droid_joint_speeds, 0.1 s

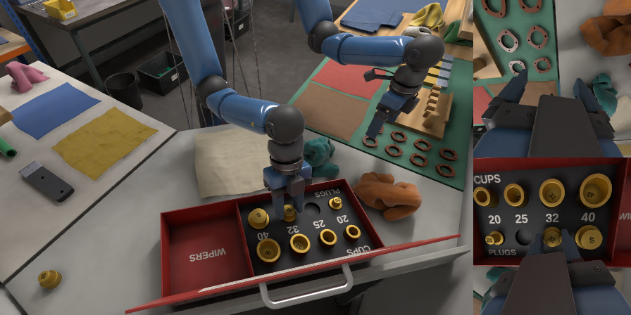R joints 7 24 92 -4 -97 12, 632 -296 79, 32 -11 -94, -33 -94 0, 38. L joints -12 39 74 0 -113 12, 630 100 106, 0 0 -100, 0 -100 0, 94. Torso joints 615. Base. Camera 782 -570 625, -50 40 -77, 64 77 -2

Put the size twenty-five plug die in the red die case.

[0.00, 0.07, 0.19, 0.00, -0.26, -0.02, 0.59, 0.00, 0.00, 0.00, 0.00, 0.00, 0.00, 0.00, 0.000, 0.000, 0.000, 0.00]
